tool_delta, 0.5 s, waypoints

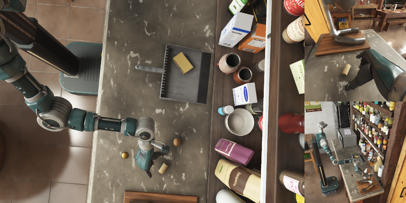R 29 994 -183, 48 82 -32, -55 0 -83, 70, tips 15 -12 123, 16 103 125, 6 44 74, -10 40 67, -21 39 60. Camera 1048, 1 100 9, 100 -1 0

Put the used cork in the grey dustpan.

R512505533500500500484t500513501i499491501m500500500r500500500l500500500
